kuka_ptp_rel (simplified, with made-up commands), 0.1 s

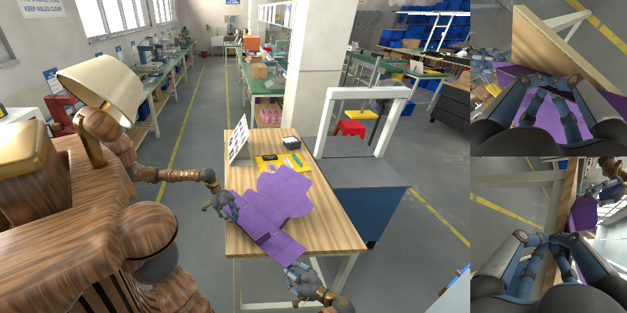R joints 69 34 -63 77 99 -102 -46, 604 -290 -16, -5 93 -35, 69 29 66, 6, tips 0 -13 177, 11 2 178, -2 13 178, -12 0 179. L joints 67 50 -98 133 57 -76 19, 525 51 62, 21 -53 -82, -67 53 -52, 3, tips 0 11 177, 11 1 177, 0 -11 176, -11 -3 177. Torso joints 283. Base. Camera 65 -664 1019, 46 70 -54, 83 -55 0

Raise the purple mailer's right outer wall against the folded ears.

R: PTP_REL {A1 0.27, A2 0.02, A3 -0.02, A4 2.21, A5 -0.55, A6 -0.03, A7 1.84}
R: GRIP(0.0)
L: GRIP(0.0)
